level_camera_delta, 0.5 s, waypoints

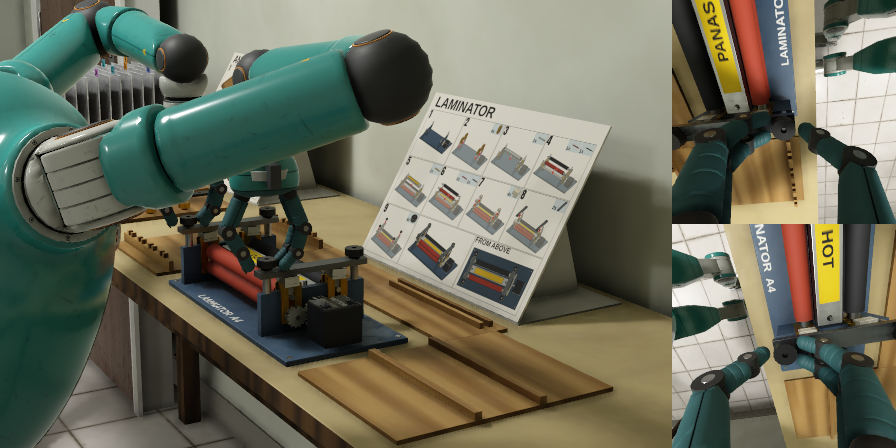R -91 396 1399, 0 100 0, 92 0 38, 29, tips 0 -24 145, 12 22 146, -12 22 146. L -222 394 1634, 0 100 0, -94 0 -34, 30, tips 0 24 145, 12 -23 147, -12 -22 146. Base. Camera 1308, 0 24 97, 100 0 0

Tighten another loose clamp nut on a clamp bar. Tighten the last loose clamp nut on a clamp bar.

R500500500500376500501t500499499m500501501 L502500498500377499501t500500500i500500500m500500500 B500500500
